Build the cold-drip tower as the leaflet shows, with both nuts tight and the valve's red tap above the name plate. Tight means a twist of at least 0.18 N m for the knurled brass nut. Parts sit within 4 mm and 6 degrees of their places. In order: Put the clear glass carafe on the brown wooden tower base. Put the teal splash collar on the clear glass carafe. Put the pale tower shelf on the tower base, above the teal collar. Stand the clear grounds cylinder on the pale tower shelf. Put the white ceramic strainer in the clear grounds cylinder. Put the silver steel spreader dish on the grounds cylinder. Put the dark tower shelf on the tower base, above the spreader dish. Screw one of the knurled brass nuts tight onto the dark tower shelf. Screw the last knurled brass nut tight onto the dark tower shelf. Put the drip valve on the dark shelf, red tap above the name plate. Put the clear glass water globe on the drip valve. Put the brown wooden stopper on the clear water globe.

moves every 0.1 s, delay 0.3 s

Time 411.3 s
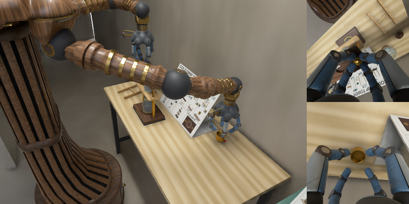C535 R590707482500600500523499597067t500456679i544500679m500543679r457500679e512599422 L480641564500600500454500589020t500519678i520499678m499480678r480501678e427576653

L498501499500548500500e502501498
L498500499500548500500t501491495i488501494r513498493
L498500500500547500500
L498500500499547500500e499502501
L498500500500547500500
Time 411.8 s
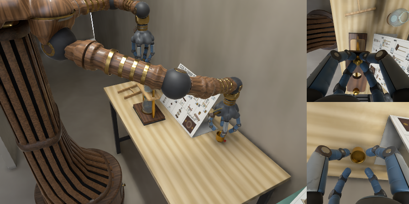C535 R590707482500600501523499597067t500456679i544500679m500543679r457500679e512599422 L480641564500600500542500591020t500519678i520500678m499480678r480501678e427577653

L498500500500547500500
L498500500500548500500e501501499
L497500500500548500500
L498501500500547500500e501501499
L498500500499547500500
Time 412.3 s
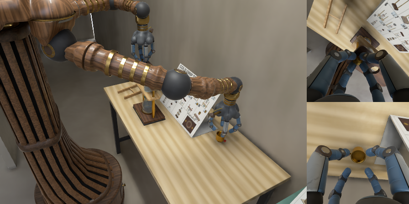C535 R590707482500600501523499597067t500456679i544500679m500543679r457500679e512599422 L480641564500600500597500523020t500520678i520501678m500480678r481500678e427577653

L498500500499541500500
L498500500500523500500t501491495i487499494m500513494r512500494
hold
hold
L498500501500500500500t501492496i488500494m500512494r511500495
